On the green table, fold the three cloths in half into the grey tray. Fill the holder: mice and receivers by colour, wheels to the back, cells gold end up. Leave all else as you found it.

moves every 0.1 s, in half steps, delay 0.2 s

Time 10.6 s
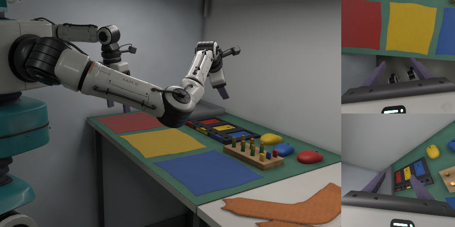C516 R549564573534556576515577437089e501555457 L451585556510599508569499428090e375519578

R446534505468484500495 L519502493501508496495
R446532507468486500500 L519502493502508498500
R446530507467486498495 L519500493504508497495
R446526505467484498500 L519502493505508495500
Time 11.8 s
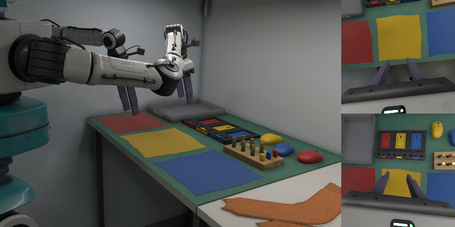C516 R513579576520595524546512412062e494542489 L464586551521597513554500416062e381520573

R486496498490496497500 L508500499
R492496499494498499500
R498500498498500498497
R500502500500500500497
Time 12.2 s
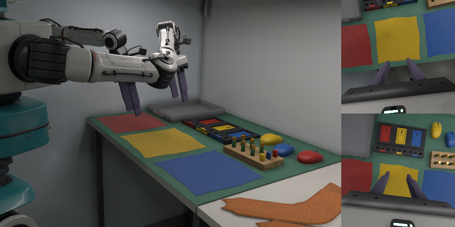C516 R508578576522597514550501414062e490539496 L466586551522597513552500414062e382519572

R500500500500500500497
R500500500500500500497
hold
hold
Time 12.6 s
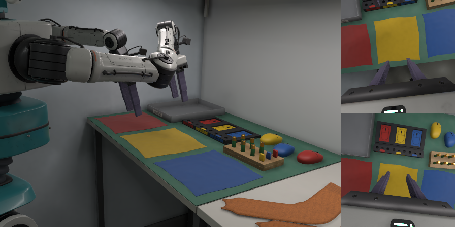C516 R508578576522597513551500414059e489538496 L466586551522597513552500414062e382519572

hold
R502514500 L500510500
R502530502 L502524502
R504546501e503516492 L505538503
R506558501 L506546503
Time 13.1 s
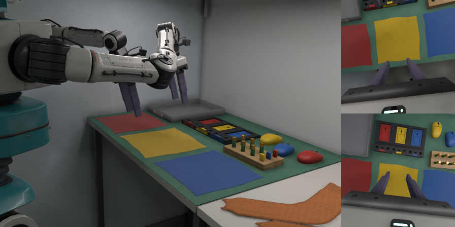C516 R508580576522597513551500414059e490539496 L466588551522597514552500414062e382520572

R508568501 L508554503
R510576503 L509562505500502500500
R510580503 L507564507
R508580503502498500500 L507562505
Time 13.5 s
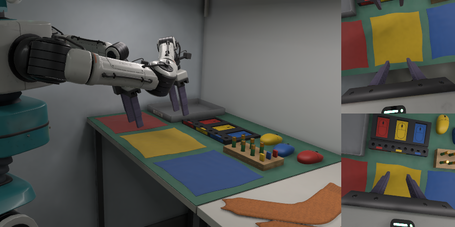C516 R510594576522597513551500414059e489544494 L468599552522597513551500414062e384525571

R506568501 L507554505e503526494
R506556501 L506544503e503520494
R504542501 L505532503e501514496
R502530500 L502522502500500498500
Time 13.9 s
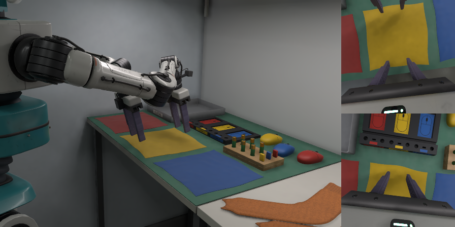C516 R511609576522597513551500414059e488552493 L469610553522597513551500414062e385533570

R500514500 L500512500
L500504500
hold
hold
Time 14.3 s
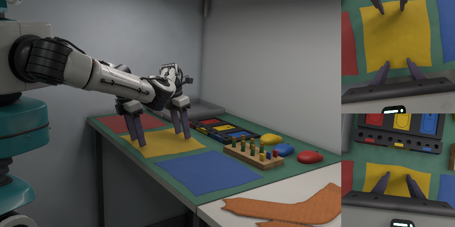C516 R512616576522597514551500414059e487555493 L470616553523597513551500414062e385536569

hold
R502502500 L500502500
L500504500
R500504502 L500506500
R500504502 L502504502
R500504500 L502504502
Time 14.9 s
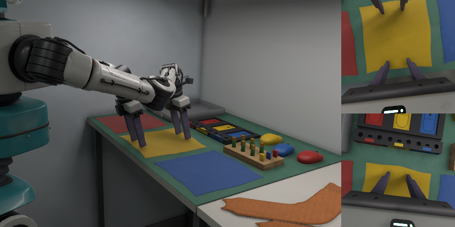C516 R512616576522597514551500414059e487555493 L470616553523597513551500414062e385536569

R502506500 L500502500
hold
L500500500500500500497
R500502502 L500502500
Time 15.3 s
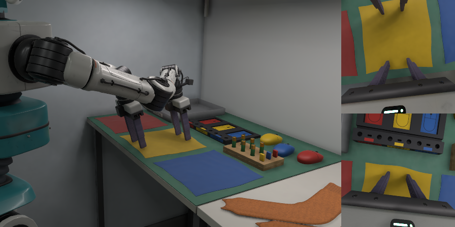C516 R513617577522597514551500414059e487555493 L470617553523597513551500414062e385536569

hold
R502504502
R502504502500500500492 L502502502500500500492
hold
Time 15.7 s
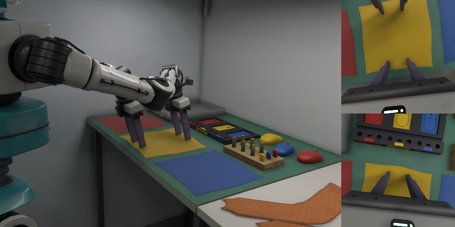C516 R513617577522597513551500414059e486555493 L470617553523597513551500414059e385537569

hold
R500506500
R500506500500500500492 L500504500500500500492
hold
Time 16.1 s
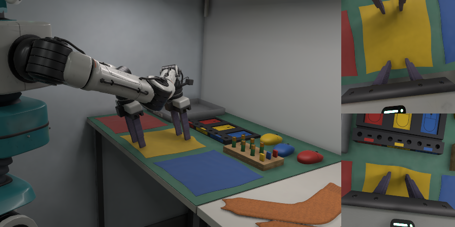C516 R513617577522597513551500414051e486555494 L470617553523597513551500414051e385537569

hold
hold
R502506500500500502490 L502504500500500500492
R502506500500500502490
R502506500500500500493 L500504500500500500492
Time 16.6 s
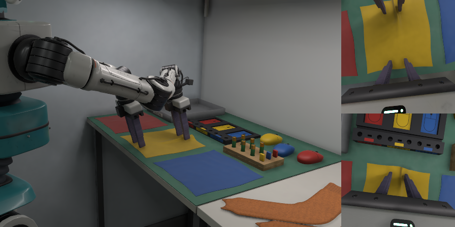C516 R513617577522597513551500414035e486555494 L470617553523596513551500414035e385537569

L500506500
hold
R502506500500500500504
hold
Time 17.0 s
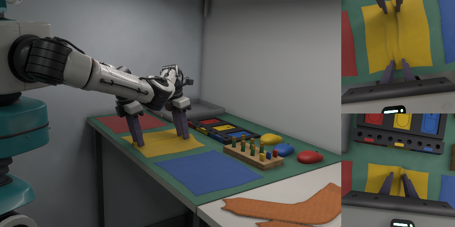C516 R513617577522597514551500414033e486555494 L470617553523596514551500414028e386537568

hold
R500508500500500500492 L502506500498500500491
hold
hold
hold
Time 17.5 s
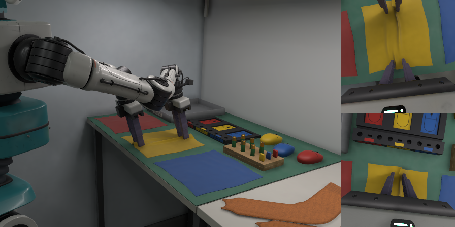C516 R513617577522597514551500414028e486555494 L470617553523596513551500414028e386537568

L500506500
hold
R502508500500500502490 L500506500500500500492
R502508500500500502490
R502508500500502500495 L502508500500500500494
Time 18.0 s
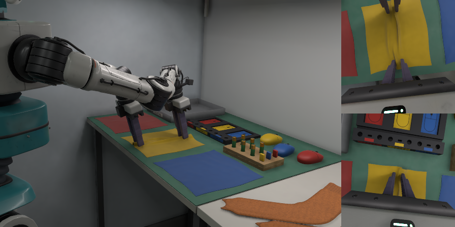C516 R513617577522597514552500414020e486555494 L470617554523596513551500414019e385537569

R502508500500502500495 L500508500500500500494
L500506500498500500495
L500506500498500502495
L500508500500500502495
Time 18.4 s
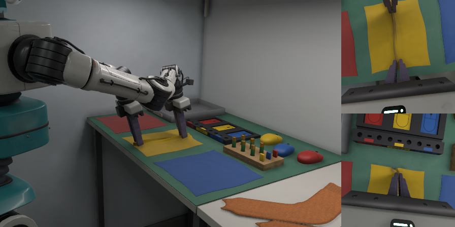C516 R513617577522597514551501414004e486555494 L470617554523596514551500414009e385537569

L500508500500500500500
R500506500 L500506500
hold
R500508500
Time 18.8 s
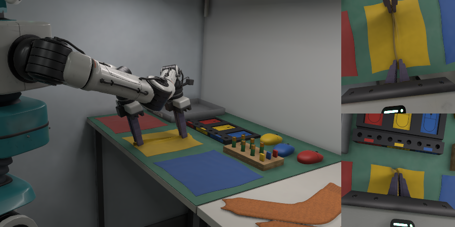C516 R513617577522597514551501414004e486555493 L470617554523596514551500414008e386537568

hold
hold
R500506500
hold
L500504500
R500508500
hold
R500506500
L500506500
hold
hold
hold
R500508500 L500504500
hold
hold
L500506500
R500506500
hold
L500504500
hold
hold
R500508500
hold
R500506500 L500506500
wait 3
R500508500 L500504500
hold
hold
R500506500
L500506500
hold
hold
R500508500 L500504500
hold
hold
R500506500
L500506500
hold
hold
L500504500
R500508500
hold
hold
R500500500498498500500 L500498500
R500492500 L500490500
R500482500 L500480500
R500472498 L500470500
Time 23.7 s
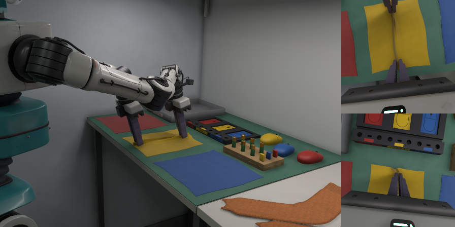C516 R513617577522597513551500414004e486555494 L470617553523596513551500414008e386537568

R500464500 L500464500
R500462500 L500462500
R500460500 L500462500
R498460500 L500460500
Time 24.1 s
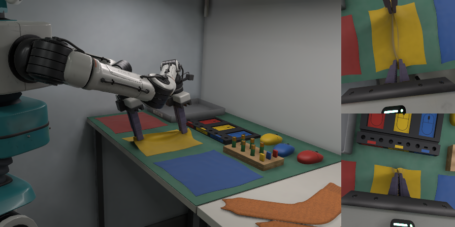C516 R513613577522597513552500414003e487553494 L470612554523596513551500414008e385534569

R498460502 L500460500
R500460500e499490504 L500460500e502474500
R500462500e503480506 L500462498e502474498
R500462500e506472503 L500462498e501478496
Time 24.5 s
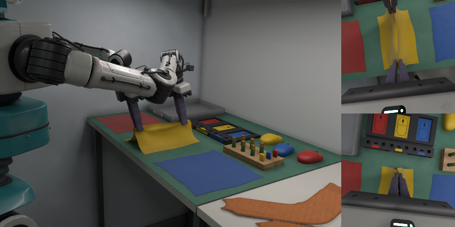C516 R512603577522597513552500414003e488549494 L470602554523596513551500414008e385530570

R500460502 L500462500e500482500
R498460502 L500460502498500500500e500482500
R498460500 L500460500e502478498
R500462500 L500462500
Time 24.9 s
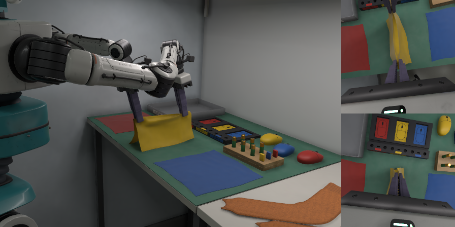C516 R513595577522597513552500414003e489544495 L470595553522597514551500414008e385524570

R500466500 L500466498
R500472500 L500472502
R500480500 L502480502
R500486500 L502486500
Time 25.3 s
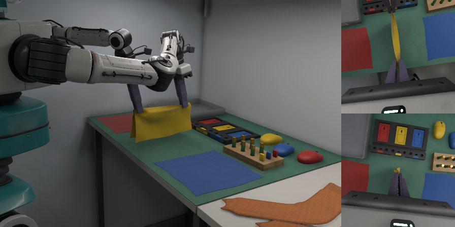C516 R512585577522597513552500414003e489540496 L470585553522597513551500414008e384520570

R500492500
hold
hold
L500500500
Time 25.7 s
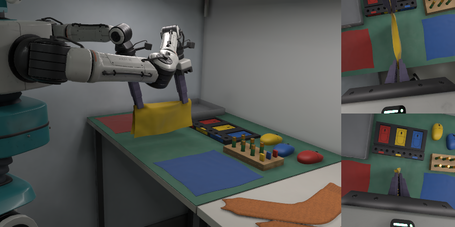C516 R512582577522597513552500414003e489539497 L471582554522597513551500414008e384518570

hold
hold
hold
hold
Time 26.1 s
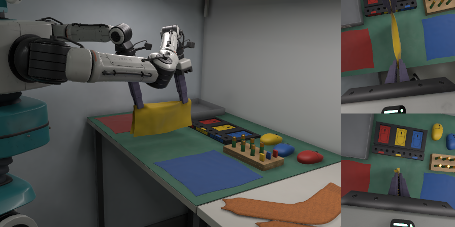C516 R512582577522597513552500414003e489539497 L471582554522597513551500414008e384518570

hold
hold
hold
hold
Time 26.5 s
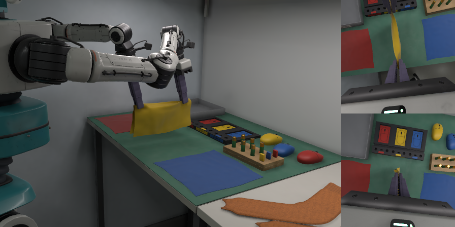C516 R512582577522597513552500414003e489539497 L471582554522597513551500414008e384518570

hold
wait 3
B501500500
B508500500
B520500500
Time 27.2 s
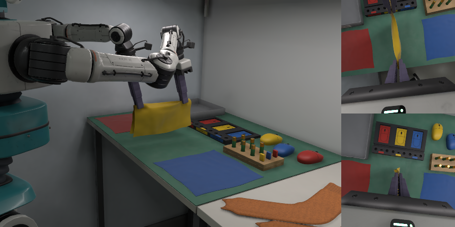C516 R512582577522597513552500414003e489539497 L471582554522597513551500414008e384518570

B535500500
B547500500
B554500499
B558500499
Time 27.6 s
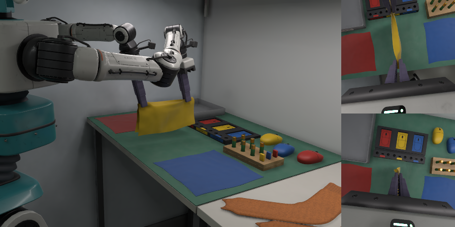C516 R517581584522597514552500414003e494539504 L475581560522597513551500414008e389518577

B557500499
B553500499
B545500499
B533500500
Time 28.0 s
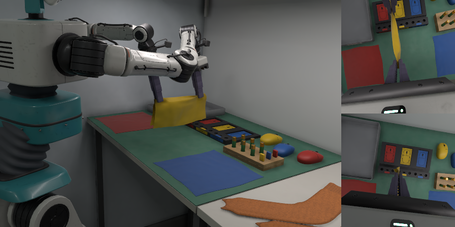C516 R531582605522597513551500414003e508539524 L489582581522597513551500414008e403518597

B520500500
L497498496502500500500
hold
B499500500
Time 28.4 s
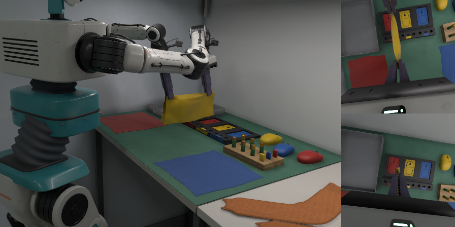C516 R540582618522597513551500414003e516539537 L499582594522597512551499414008e412518610

B502500500
B504500500
B505500500
B506500500
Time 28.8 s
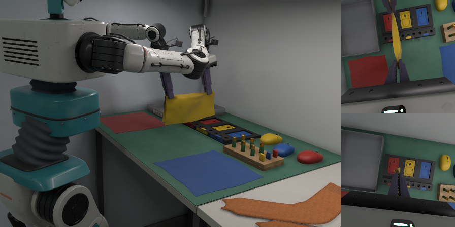C516 R540582618522597513551500414003e517539537 L498582594522597513551500414008e413518610

B507500500
B507500500
B507500500
B508500500
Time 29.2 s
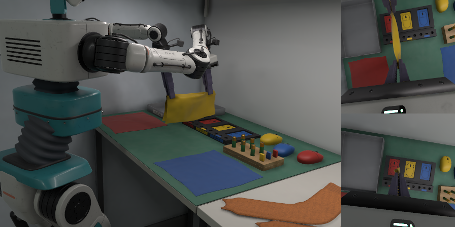C516 R541582619522597513551500414003e518539539 L500582596522597513551500414008e414518612

B509500500
B509500500
B509500500
B510500500
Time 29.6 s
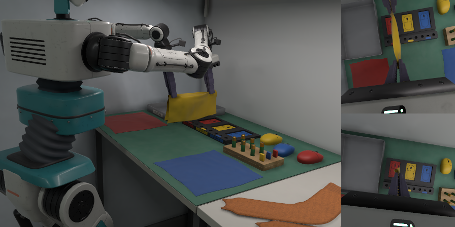C516 R544582623522597513551500414003e520539542 L502582599522597513551500414008e416518615

B510500500
B510500500
B510500499
B511500499
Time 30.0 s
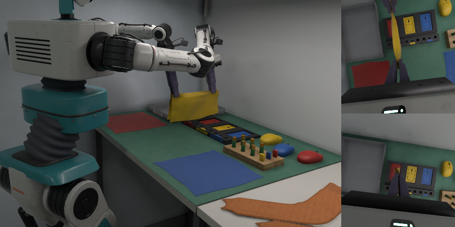C516 R546582626522597513551500414003e522539546 L504582603522597513551500414008e418518619

B511500500
B510500500
B510500500
B510500500
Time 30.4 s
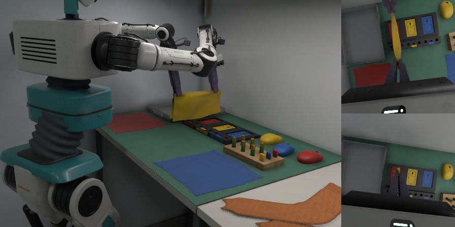C516 R549582630522597513551500414003e525539550 L507582607522597513551500414008e421518623

B510500500
B509500500
B508500500
B508500500
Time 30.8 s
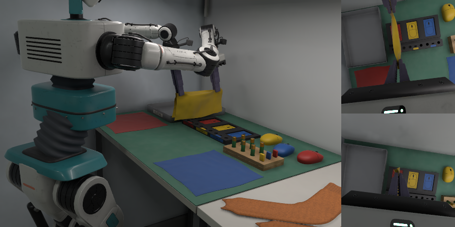C516 R552582634522597513551500414003e528539553 L510582610522597513550500414008e424518627

B508500500
B507500500
B506500500
B505500500
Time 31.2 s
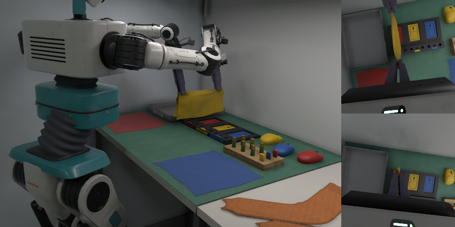C516 R554582637522597513551500414003e530539556 L512582613522597513550500414008e426518630

B504500500
B504500500
hold
B502500500
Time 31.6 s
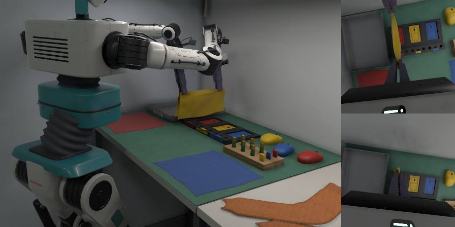C516 R555582639522597513551500414003e531539558 L513582615522597513550500414008e427518632

hold
hold
hold
hold
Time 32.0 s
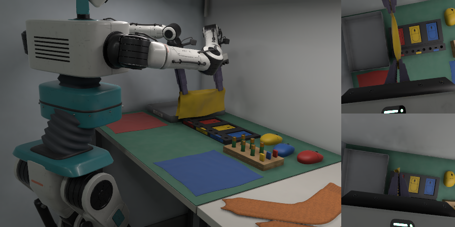C516 R555582639522597513551500414003e531539559 L513582616522597513550500414008e428518632

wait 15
R497496508504500501500 L497496508502500502500
R492490517509500505500 L494490517506498503500
R488486528511500507500 L491486525509498505500
R487482536515500508500 L486484532513500508500
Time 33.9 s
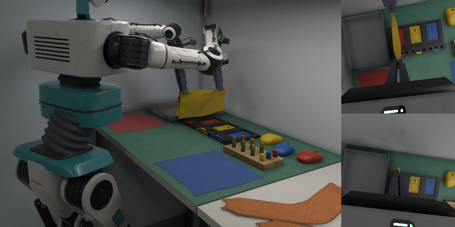C516 R555582639522597513551500414003e531539559 L513582616522597513550500414008e428518632

R482484545520500511500 L483486541515500510500
R478488547522500513500 L480488545518500512500
R476494550522500513500 L478494547520500511500
R476498550522500513500 L476498548520500511500
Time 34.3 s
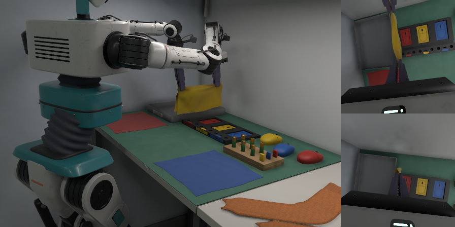C516 R552578648515596525551515415003e530538561 L511578624516596523551512415003e428515631

R474500550522500513500 L474498548520500513500
R474500550522500513500 L474500550522500513500
R474500550522500513500 L474502548522500513500e499490496
R474500550522500513500 L474500548522500513500e501486494
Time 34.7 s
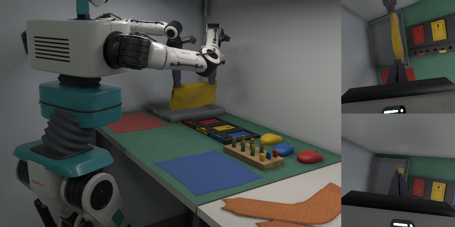C516 R548577657507592539548531418003e529541562 L506577633509593535549527417003e428513631

R472500550524500513500 L474500548522500513500
R471500550524500513500 L472502548522500513500
R472502550522500513500 L472502550520500513500
R472502550520500513500 L472502550520500513500
